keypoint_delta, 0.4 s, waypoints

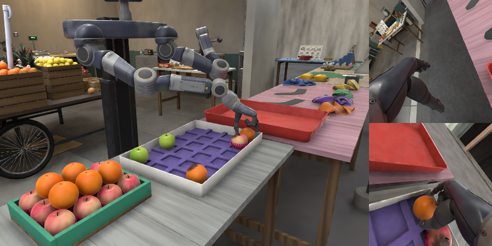R 271 396 1084, 10 100 -1, 99 -10 8, 49, tips 15 3 125, 15 91 126, 6 44 74, -10 40 66, -21 40 60. L 155 189 1733, 0 100 -1, -32 -1 -95, 96, tips 15 12 123, 21 -106 124, 4 -106 125, -13 -107 122, -28 -104 102. Base. Camera 1257, 0 31 95, 100 1 0

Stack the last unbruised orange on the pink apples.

R501511500522498502479502498t500510500i500490500m500500500r500500500l500499500 L500500500 B500500500
